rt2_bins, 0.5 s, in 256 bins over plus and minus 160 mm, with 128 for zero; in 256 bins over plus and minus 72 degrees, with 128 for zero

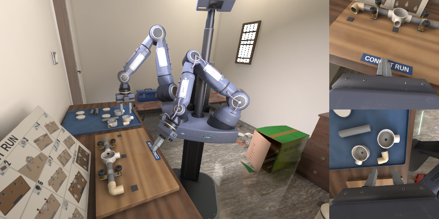R 122 -458 107, 0 1 -100, -61 80 1, 40. L 351 -202 35, 50 -46 -73, -67 -74 1, 0. Base. Camera 938 -38 478, -91 -19 -36, -22 98 4

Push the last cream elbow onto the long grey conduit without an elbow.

0 104 118 96 127 128 138 163 128 128 128 128 128 128 254 128 128 128
